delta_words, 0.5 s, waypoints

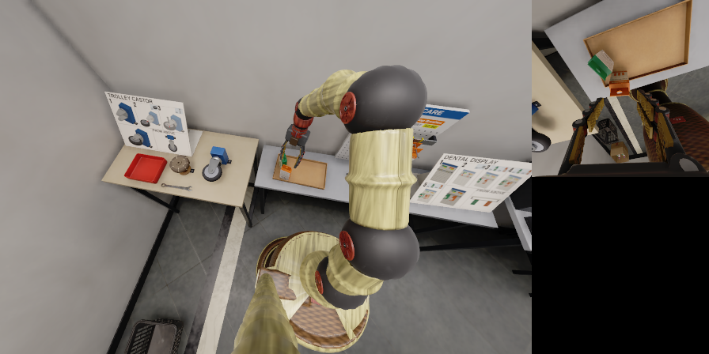R 119 756 453, -12 97 -23, 88 0 -47, 68. Base. Camera 945, 0 90 43, 100 0 0

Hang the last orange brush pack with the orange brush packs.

R left 1 down 93 away 2 ccw 2 B500500500
